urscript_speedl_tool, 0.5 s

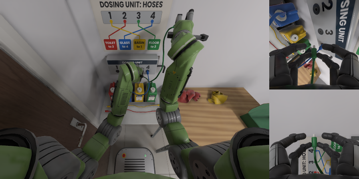R 216 153 499, 26 4 96, 4 100 -5, 37, tips 18 -27 131, 18 27 131, -18 15 144, -18 -14 144. L 30 436 467, 23 70 68, 29 -71 64, 37, tips 18 27 131, 18 -26 131, -18 -14 144, -18 14 144. Base. Head 0 52. Camera 841, 0 79 61, 100 0 0

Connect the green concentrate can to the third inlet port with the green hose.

speedl(in_tool([0.009, 0.128, 0.007, -0.22, 0.07, 0.69]), a=5) # right
rq_move(180) # right
set_thumb([0.000, 0.000, 0.000]) # right
set_index([0.000, 0.000, 0.000]) # right
set_middle([0.000, 0.000, 0.000]) # right
set_ring([0.000, 0.000, 0.000]) # right
speedl(in_tool([0.052, 0.005, -0.027, -0.08, 0.12, 0.50]), a=5) # left
rq_move(181) # left
set_thumb([0.000, 0.000, 0.000]) # left
set_index([0.000, 0.000, 0.000]) # left
set_middle([0.000, 0.000, 0.000]) # left
set_ring([0.000, 0.000, 0.000]) # left
set_base([0.000, 0.000, 0.000])
set_head([0.00, 0.00])
